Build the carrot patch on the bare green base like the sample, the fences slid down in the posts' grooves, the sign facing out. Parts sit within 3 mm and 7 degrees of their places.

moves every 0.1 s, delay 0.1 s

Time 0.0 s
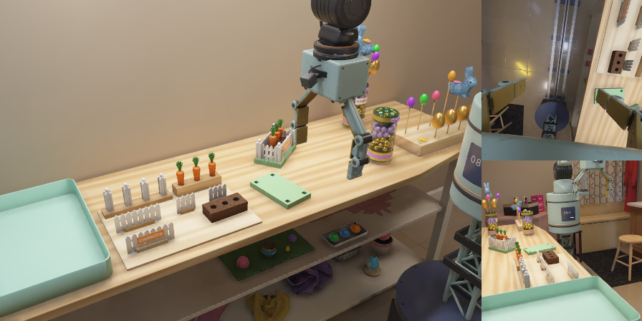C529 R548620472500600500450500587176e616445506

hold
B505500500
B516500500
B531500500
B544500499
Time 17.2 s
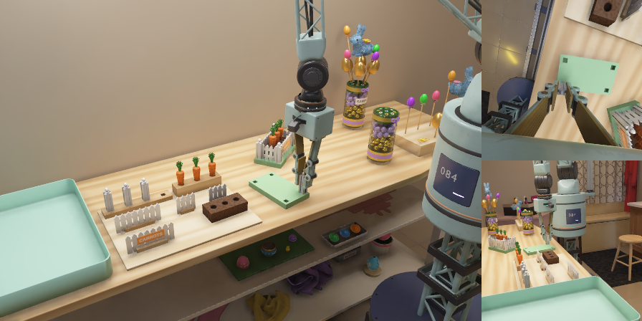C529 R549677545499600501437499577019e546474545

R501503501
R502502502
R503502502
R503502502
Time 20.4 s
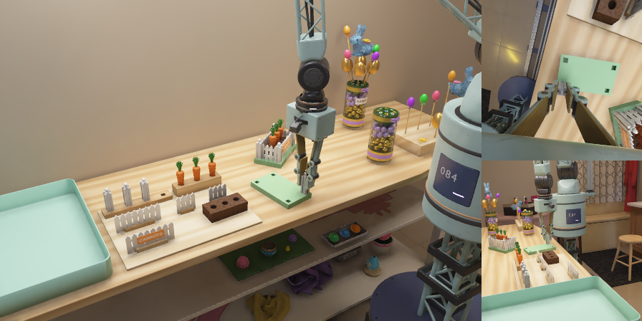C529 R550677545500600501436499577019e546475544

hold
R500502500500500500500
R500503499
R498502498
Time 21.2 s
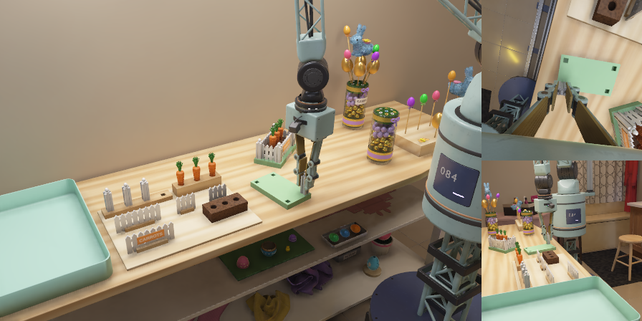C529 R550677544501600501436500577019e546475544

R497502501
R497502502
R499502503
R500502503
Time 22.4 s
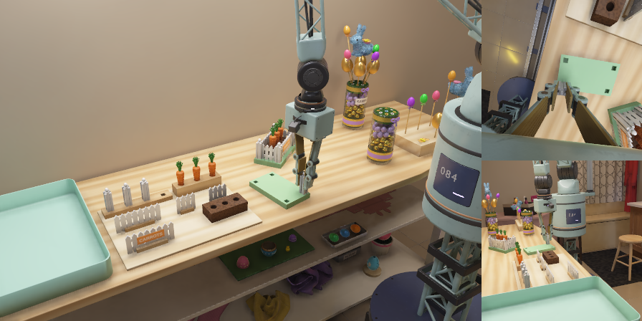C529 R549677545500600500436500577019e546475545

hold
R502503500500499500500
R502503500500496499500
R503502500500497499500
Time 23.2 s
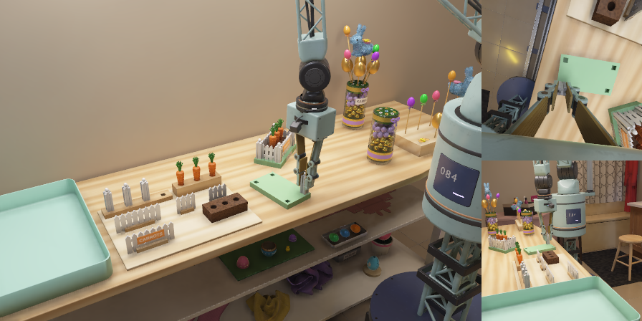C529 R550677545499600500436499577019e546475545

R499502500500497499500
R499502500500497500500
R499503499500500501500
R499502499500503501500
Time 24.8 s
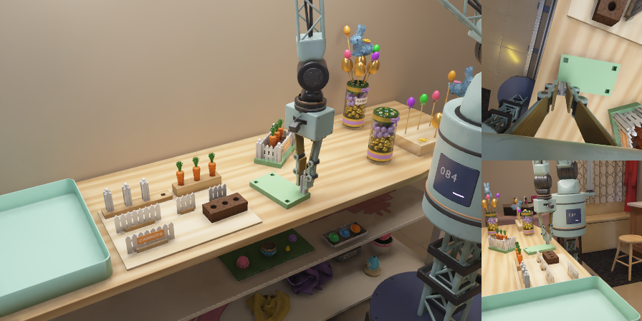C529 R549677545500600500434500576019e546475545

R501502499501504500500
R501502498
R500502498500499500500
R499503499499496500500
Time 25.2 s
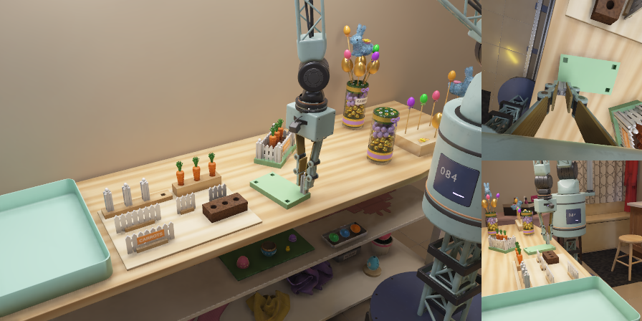C529 R550677545500600501437499578019e546475544

hold
R498502500500500500500
R498502500500503501500
R498502501500503500500
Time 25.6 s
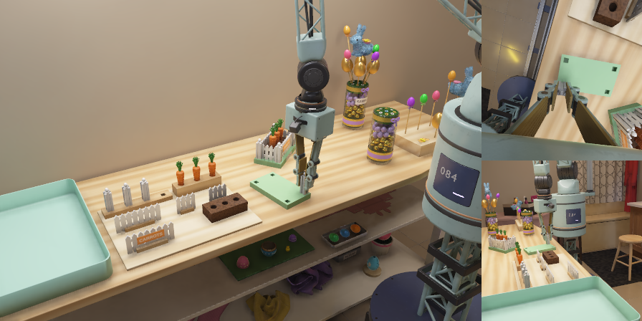C529 R549677545500600500435500576019e546475545

R499502502500500500500
R499502502500497500500
R500503502500497501500
R501502502500500501500
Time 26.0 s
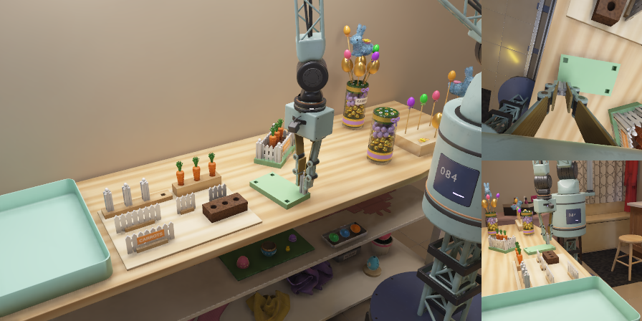C529 R549677545500600500435500576019e546475545

R501502502501503501500
R501502502501504499500
R501502500500501499500
R502503499500497500500
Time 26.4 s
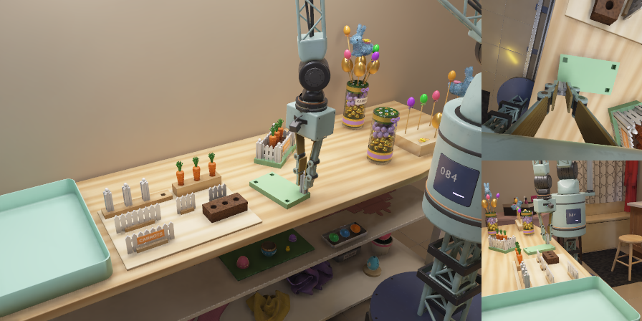C529 R549677545500600500437500577019e546475546

R502502498500496500500
R502502498
R502502498500502499500
R501502498500504500500
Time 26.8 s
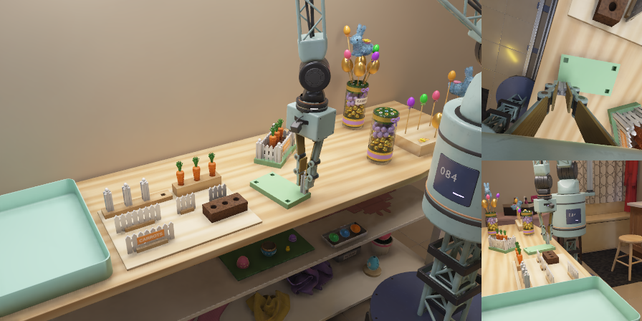C529 R550677545500600501434499575019e546475545

R500502498
hold
hold
hold
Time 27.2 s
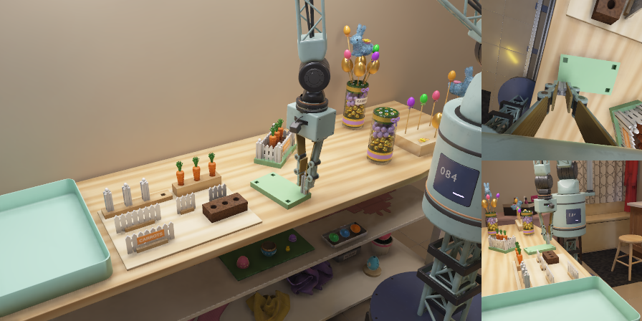C529 R550677545500600501437499577019e546475544

R500500500500500500511
hold
hold
hold
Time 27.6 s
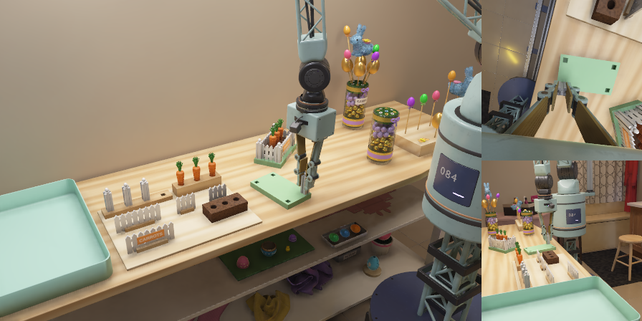C529 R550677545500600501437499577020e546475544

hold
hold
R500499500
R500493500500498500500
R500485500
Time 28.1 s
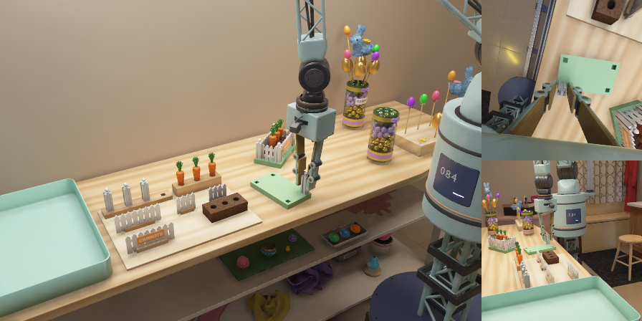C529 R550677545500600501437499577031e546475544

R500469500
R498458499
R488460498499500500500
R475471498499501499500
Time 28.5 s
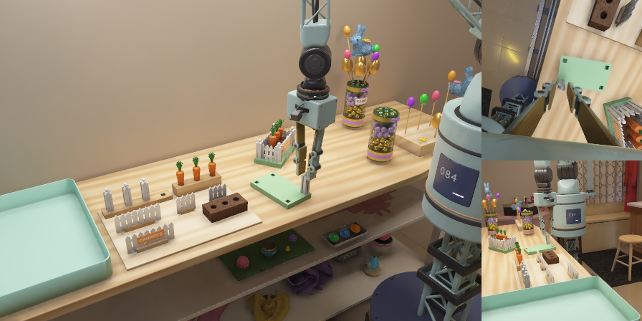C529 R550666545499600501435499576031e556463543

R463482497500502499505
R454489496
R446494495500502500500
R444498496
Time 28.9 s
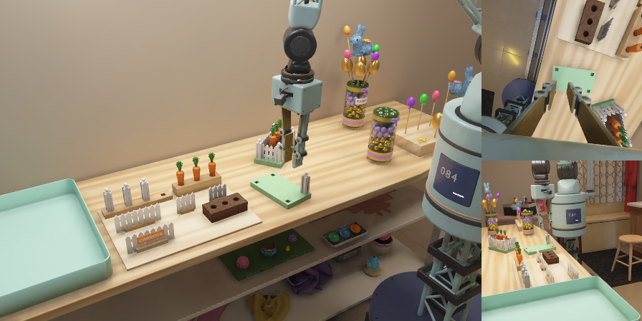C529 R536656543500600500437500577032e562457541

R445498495500502501500
R445498494500502502500
R444499495500502502500
R444498495500502502500
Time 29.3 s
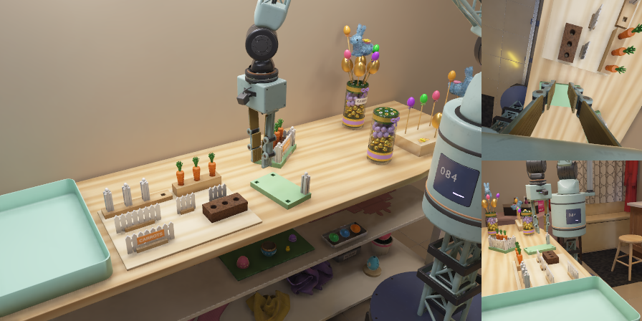C529 R512655541502600500439501579036e557462538

R444499495500502502500
R445499495500502502500
R446499495499502502500
R445498495499502503500
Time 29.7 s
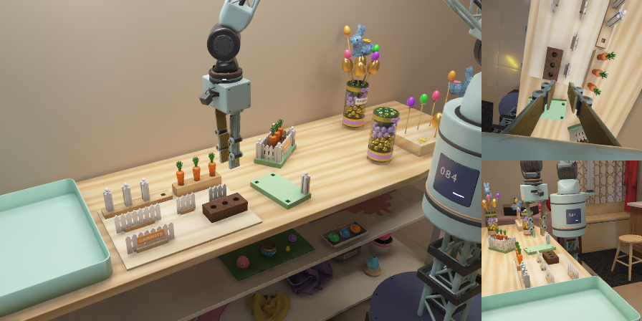C529 R489654539502600501442501581036e550470536

R444498495500502503500
R444498495500503503500
R444499495
R445500495500502502500
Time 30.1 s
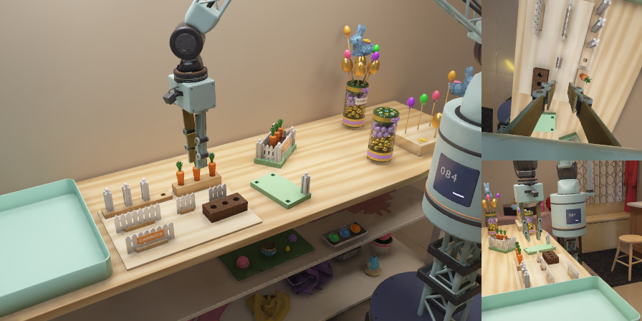C529 R469653537502600500444501583036e542479535

R445500494500502503500
R445502495500502503500
R449507496500502503500
R455516496
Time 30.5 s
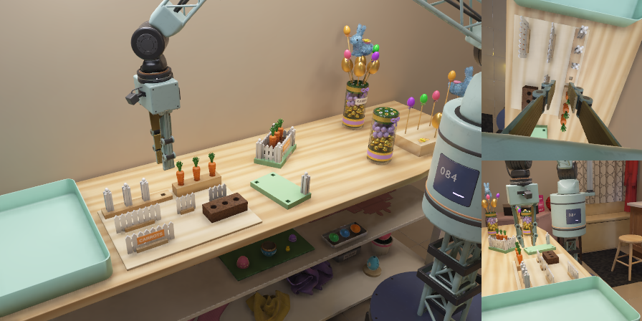C529 R443652534502600500447501585036e533493534

R468521497499501503500
R483520499
R494514500500501503500
hold
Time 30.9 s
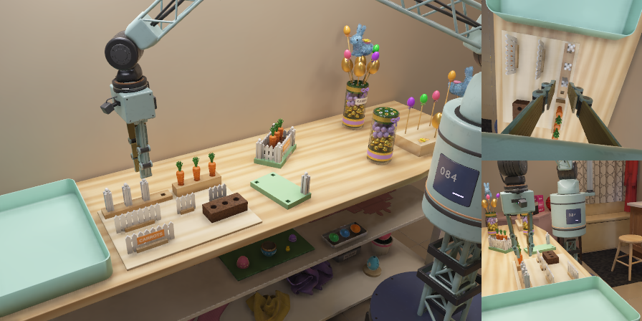C529 R429659533502600500448501586036e525508533

hold
hold
hold
R500507504
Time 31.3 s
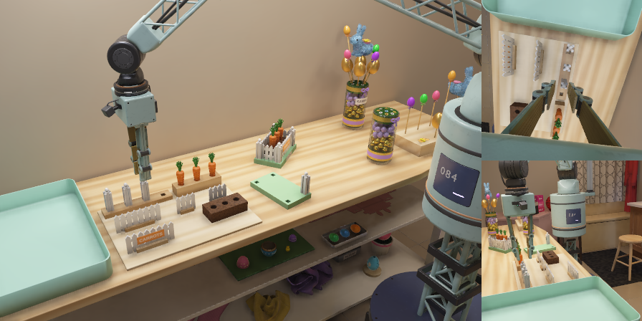C529 R429661533500600500449500586036e525508533

R500515507
R500528506
R500535502500501500500
R500531500
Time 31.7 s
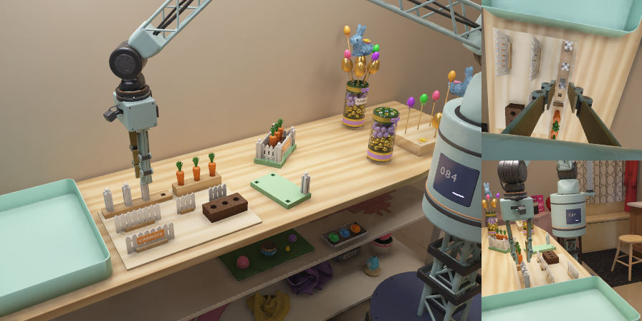C529 R429667535500600500449500586036e523512534

R500521500500500501500
R500509500
hold
hold
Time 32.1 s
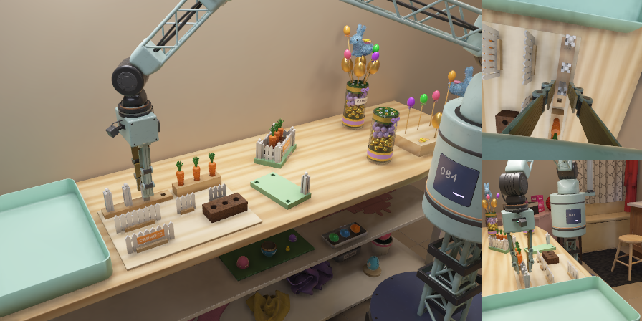C529 R428676535500600500449500586036e521518534

R500499500500500500465
hold
hold
hold
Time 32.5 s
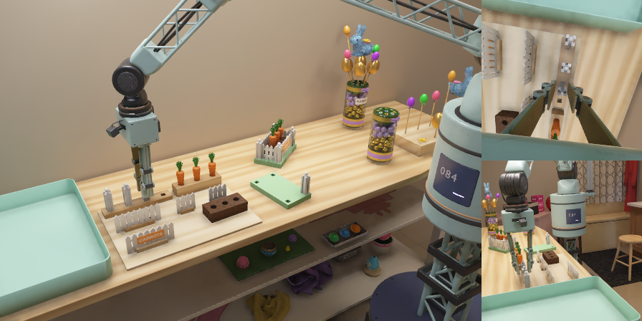C529 R428676535500600500449500586029e521518534

hold
hold
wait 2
R500492500
R500482500
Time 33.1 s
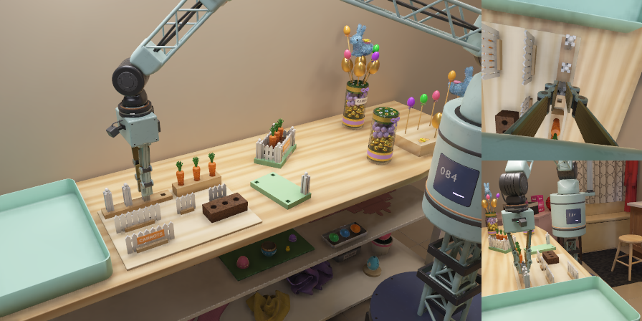C529 R429676535500600500449500586019e521518534

R502466500
R506456500500499500500
R518453500
R531459500500498499500
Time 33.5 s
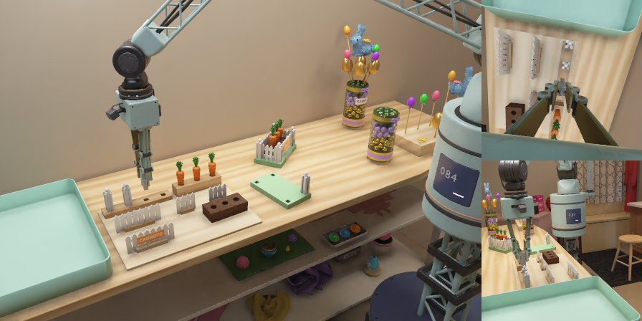C529 R430661535498600500449499586019e525508534

R543475499500498498500
R551490499500498497500
R555502499500498497500
R556506499500498497500
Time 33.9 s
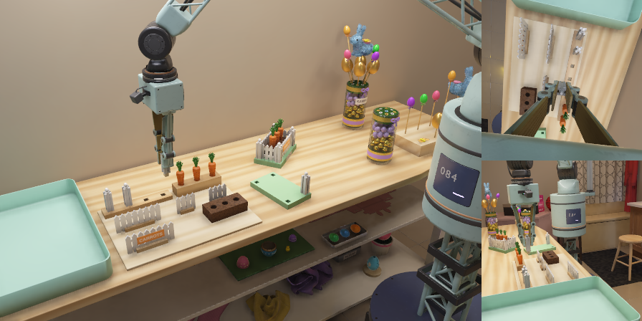C529 R449653535498600500446499584019e536489534

R556507499500498498500
R556508499500497497500
R556507499
R555508499500498497500
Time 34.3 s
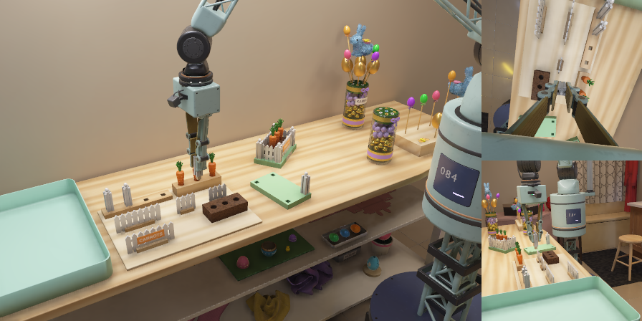C529 R472655534498600500443499582019e544477534

R555508499500498498500
R556508499500497498500
R556507499
R555507499500498497500
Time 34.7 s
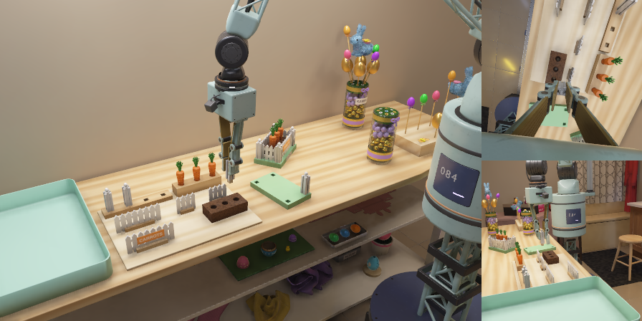C529 R496658534497600500441498580019e550469534

R555507499500498497500
R555508499500498498500
R554509499500498498500
R552512499500498498500
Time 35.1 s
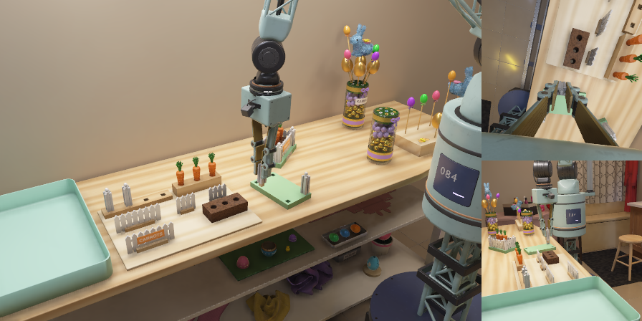C529 R519661534498600500438498579019e555464534

R544520499500498498500
R534526500
R518525500500499498500
R506518500
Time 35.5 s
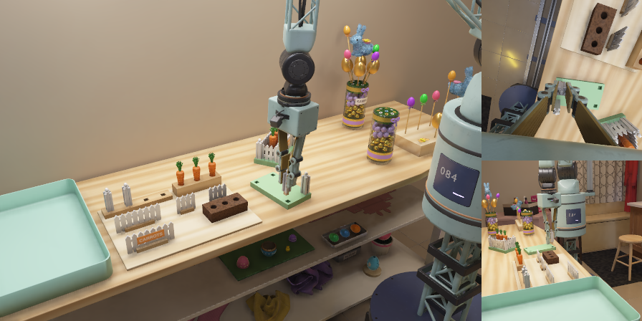C529 R536670534498600500437499577019e552467533

R500509500
R499503500500500499500
hold
hold
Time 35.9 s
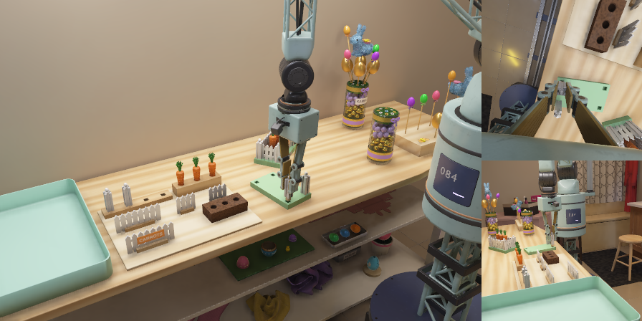C529 R536674534500600500436500577019e548472534

R500500499
hold
R500501499
R500502500
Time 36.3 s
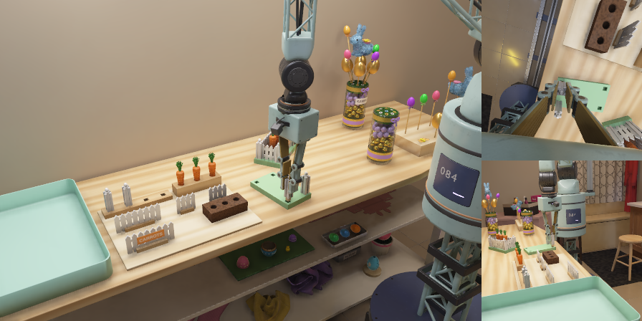C529 R536674533500600500436500577019e548471533

R500505500
R500507500
R500508500
R500508500
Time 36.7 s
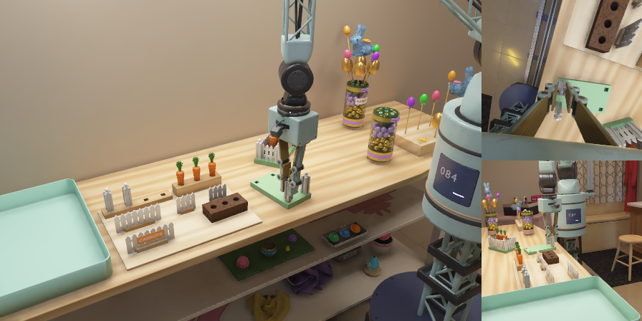C529 R536676533500600500436500577019e547473533

R500505500
hold
hold
R500500500500500500511
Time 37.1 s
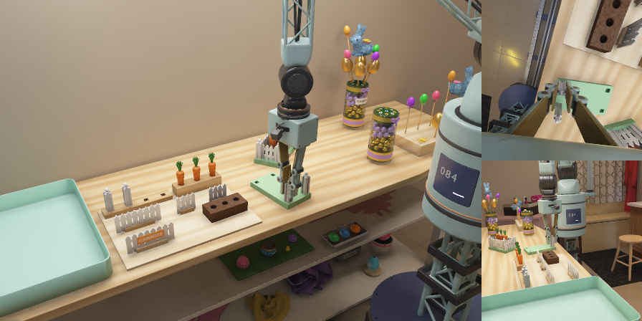C529 R536677533500600500436500577019e545475533

hold
hold
hold
R500496500
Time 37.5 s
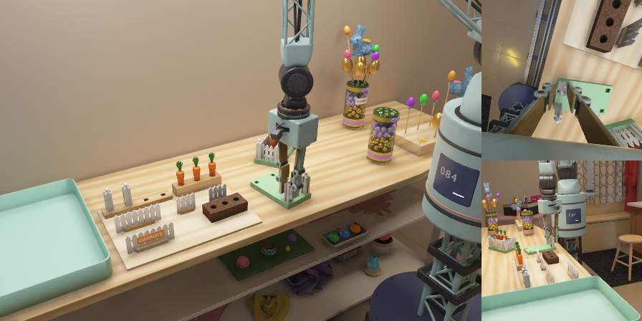C529 R536677533500600500436500577031e545475533

R500488500
R501473500
R501458500
R490454499500501500500
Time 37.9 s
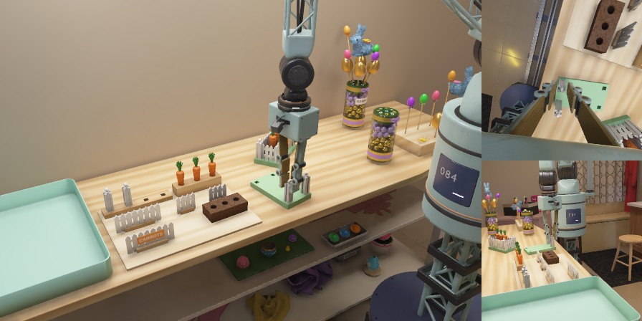C529 R536670533500600500436500577031e549470533

R471465499
R454480498500502499505
R445491498500502499500
R442498498500502500500
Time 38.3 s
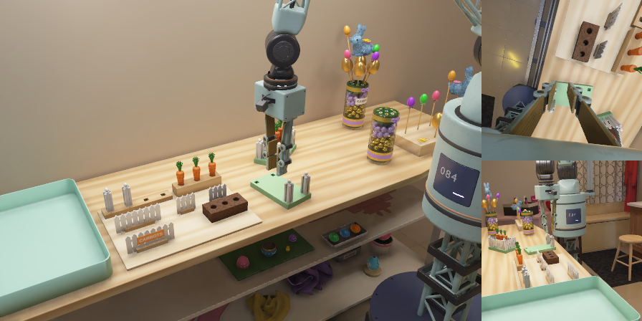C529 R523656533500600500438500578035e560459533

R441501498500502501500
R442501498500502501500
R442501497500503502500
R441502497500503502500
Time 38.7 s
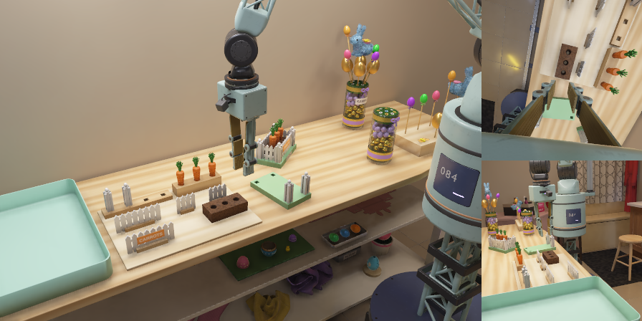C529 R499656532502600500440501580036e553466532

R442502497500502502500
R442502498500502503500
R441502498500503503500
R441501497
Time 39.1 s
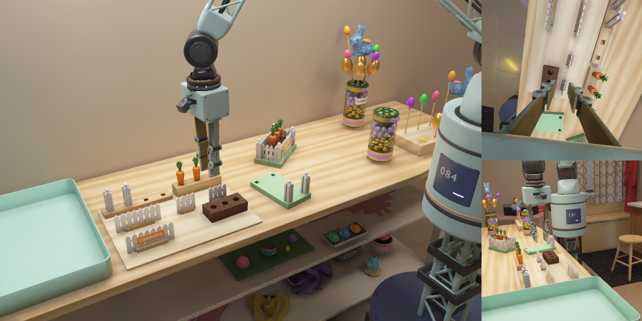C529 R478656531502600500443501582036e545476531

R441502497500502503500
R442502497500503503500
R442502498
R441502498500502503500
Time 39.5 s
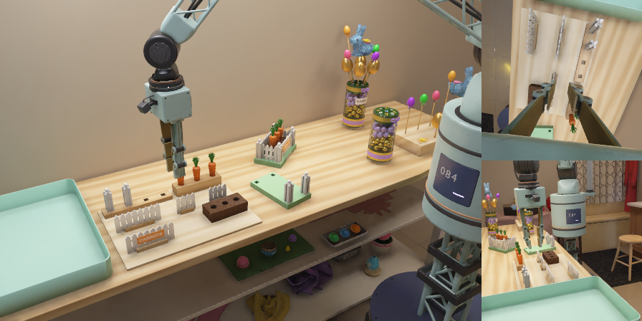C529 R450656530502600500446501584036e535489531

R442503497500502503500
R443504497500502503500
R447506497500502503500
R458508498
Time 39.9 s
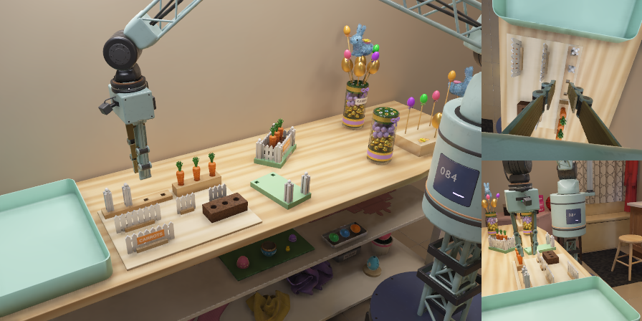C529 R427657529502600500449501586036e526507530

R473510499500501503500
R486509500
hold
hold
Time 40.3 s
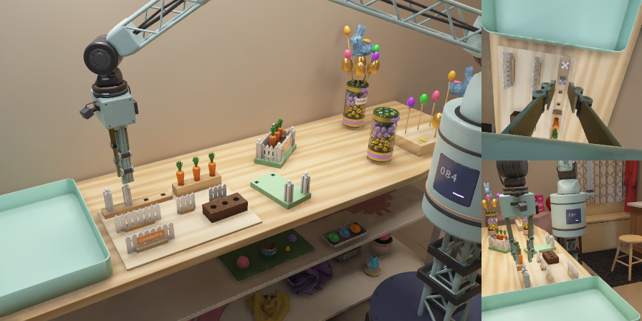C529 R417660528502600500450501587036e520520530

hold
hold
R500509499
R499517499
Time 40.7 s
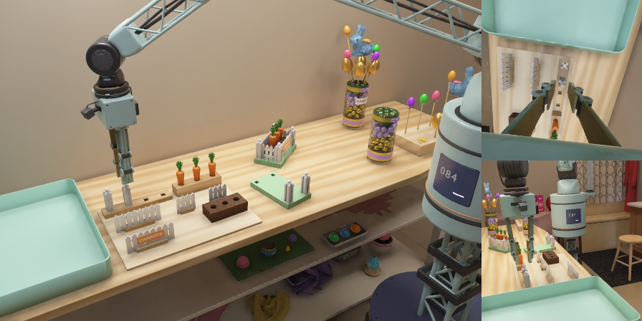C529 R417660528500600500450500587036e520519530

R499530500
R500535501
R500530500
R500520500
